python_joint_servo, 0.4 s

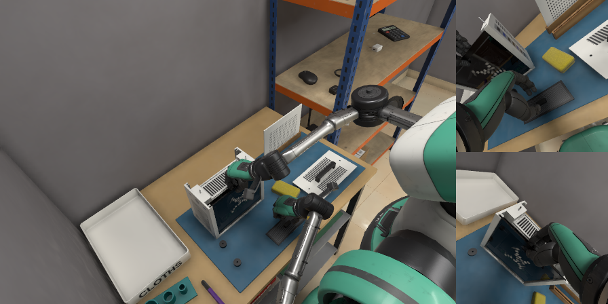R joints 81 22 -94 102 -146 73 -100, 500 56 197, 14 2 -99, 97 19 14, 0, tips 16 42 123, 22 56 124, 3 52 125, -12 50 120, -27 53 109. L joints 26 18 -67 114 -5 -90 66, 357 -38 70, 0 0 -100, -100 4 0, 29, tips 15 -25 124, 24 -69 125, 6 -69 126, -10 -40 66, -21 -39 60. Torso joints 344. Base. Camera 67 414 957, 54 -43 -72, -69 -71 -10
right.servo_j([1.420, 0.377, -1.637, 1.788, -2.552, 1.273, -1.752])
right.gripper.move(0.000)
right.move_thumb(0.016, 0.042, 0.123)
right.move_index(0.022, 0.056, 0.124)
right.move_middle(0.003, 0.052, 0.125)
right.move_ring(-0.012, 0.050, 0.120)
right.move_little(-0.027, 0.053, 0.109)
left.servo_j([0.451, 0.321, -1.173, 1.983, -0.082, -1.579, 1.157])
left.gripper.move(0.029)
left.move_thumb(0.015, -0.025, 0.124)
left.move_index(0.024, -0.069, 0.125)
left.move_middle(0.006, -0.069, 0.126)
left.move_ring(-0.010, -0.040, 0.066)
left.move_little(-0.021, -0.039, 0.060)
torso.move(0.344)
base.move(0.000, 0.000, 0.000)

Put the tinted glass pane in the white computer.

right.servo_j([1.420, 0.375, -1.638, 1.790, -2.552, 1.275, -1.751])
right.gripper.move(0.003)
right.move_thumb(0.015, 0.039, 0.123)
right.move_index(0.022, 0.059, 0.125)
right.move_middle(0.003, 0.055, 0.126)
right.move_ring(-0.012, 0.053, 0.120)
right.move_little(-0.027, 0.056, 0.109)
left.move_middle(0.006, -0.070, 0.125)
left.move_ring(-0.009, -0.040, 0.066)
